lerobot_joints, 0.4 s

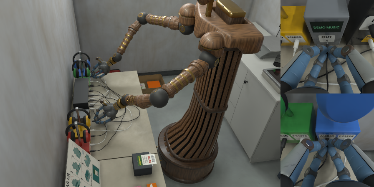R joints 53 86 -129 93 4 -34 -119, 858 -383 53, 80 1 -60, -42 -71 -57, 5, tips 0 -12 180, 13 0 179, 0 13 179, -13 0 179. L joints 38 83 -127 99 7 -55 -115, 837 189 50, 81 0 -59, 42 -71 57, 7, tips 0 12 179, 12 0 179, 1 -15 181, -15 1 181. Torso joints 414. Base. Camera 723 1539 1381, -12 -76 -63, -99 15 1
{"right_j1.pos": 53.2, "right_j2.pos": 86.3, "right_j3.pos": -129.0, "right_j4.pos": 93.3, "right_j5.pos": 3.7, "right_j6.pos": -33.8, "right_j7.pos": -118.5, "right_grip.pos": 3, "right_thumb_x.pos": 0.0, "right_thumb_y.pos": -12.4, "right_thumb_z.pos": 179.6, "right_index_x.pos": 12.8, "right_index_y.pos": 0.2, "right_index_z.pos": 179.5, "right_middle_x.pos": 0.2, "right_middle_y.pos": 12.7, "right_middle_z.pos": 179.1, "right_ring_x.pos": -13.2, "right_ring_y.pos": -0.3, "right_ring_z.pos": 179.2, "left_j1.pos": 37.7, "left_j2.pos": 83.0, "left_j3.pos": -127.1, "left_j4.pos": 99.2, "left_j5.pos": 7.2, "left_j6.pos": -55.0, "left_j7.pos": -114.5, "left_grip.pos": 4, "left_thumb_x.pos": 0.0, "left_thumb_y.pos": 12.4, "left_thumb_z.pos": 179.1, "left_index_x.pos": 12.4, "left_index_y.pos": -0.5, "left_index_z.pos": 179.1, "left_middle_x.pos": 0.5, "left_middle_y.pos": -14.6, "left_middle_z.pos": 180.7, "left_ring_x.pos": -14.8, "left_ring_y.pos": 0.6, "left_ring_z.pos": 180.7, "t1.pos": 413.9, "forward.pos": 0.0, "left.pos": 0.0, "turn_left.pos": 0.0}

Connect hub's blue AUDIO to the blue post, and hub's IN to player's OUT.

{"right_j1.pos": 52.7, "right_j2.pos": 85.5, "right_j3.pos": -128.4, "right_j4.pos": 91.3, "right_j5.pos": 2.8, "right_j6.pos": -33.3, "right_j7.pos": -118.4, "right_grip.pos": 0, "right_thumb_x.pos": 0.0, "right_thumb_y.pos": -11.6, "right_thumb_z.pos": 179.2, "right_index_x.pos": 12.0, "right_index_y.pos": -0.4, "right_index_z.pos": 178.5, "right_middle_x.pos": -19.7, "right_middle_y.pos": -24.4, "right_middle_z.pos": 149.1, "right_ring_x.pos": 24.8, "right_ring_y.pos": 21.6, "right_ring_z.pos": 148.1, "left_j1.pos": 37.5, "left_j2.pos": 83.2, "left_j3.pos": -126.9, "left_j4.pos": 98.5, "left_j5.pos": 7.7, "left_j6.pos": -54.4, "left_j7.pos": -114.8, "left_grip.pos": 0, "left_thumb_x.pos": 0.0, "left_thumb_y.pos": 12.1, "left_thumb_z.pos": 178.5, "left_index_x.pos": 11.8, "left_index_y.pos": -0.4, "left_index_z.pos": 178.3, "left_middle_x.pos": -2.4, "left_middle_y.pos": -7.1, "left_middle_z.pos": 176.7, "left_ring_x.pos": -6.6, "left_ring_y.pos": -2.4, "left_ring_z.pos": 176.6, "t1.pos": 413.9, "forward.pos": 0.1, "left.pos": 0.0, "turn_left.pos": 0.0}
